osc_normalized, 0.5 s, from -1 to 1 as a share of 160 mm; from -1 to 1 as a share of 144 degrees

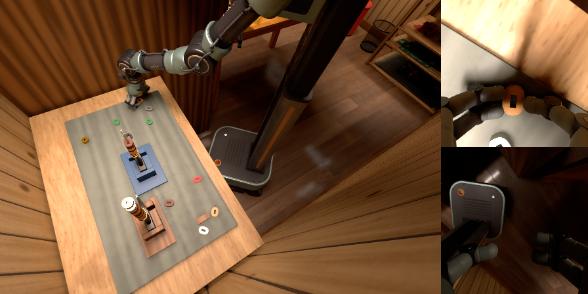R 183 -282 877, -7 0 -100, 19 -98 -2, 37, tips 0 -28 129, 12 27 130, -12 26 131. L 550 159 772, 11 -4 -99, -28 -96 1, 20, tips 0 18 127, 12 -18 129, -12 -19 129. Base. Camera 91 721 1547, 4 -49 -87, -97 -24 9

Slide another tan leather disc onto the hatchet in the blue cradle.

[0.000, 0.000, 0.000, 0.000, 0.000, 0.000, 0.41, 0.000, 0.000, 0.000, 0.000, 0.000, 0.000, 0.000, 0.000, 0.000, 0.007, -0.003, 0.052, 0.000, 0.000, -0.002, 0.94, 0.000, -0.041, -0.020, 0.000, 0.043, -0.016, 0.000, 0.039, -0.018, 0.000, 0.000, 0.000]
